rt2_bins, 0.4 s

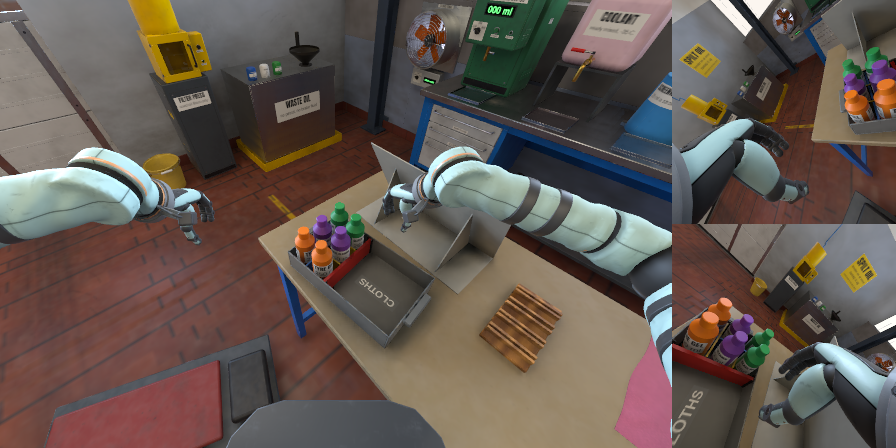R 491 -134 1090, 2 0 -100, 91 42 1, 46, tips 12 10 105, 18 69 105, 3 69 105. L 423 260 1133, 0 0 -100, -100 0 0, 46, tips 12 -10 104, 17 -69 105, 3 -68 106. Base. Head 0 45. Camera 87 1 1498, 69 0 -73, 0 -100 0

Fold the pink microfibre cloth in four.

0 88 92 133 128 128 122 107 128 128 128 128 128 128 128 128 128 128 128 128 128 128 128 109 128 128 128 128 128 128 128 128 128 128 128 128 128 128
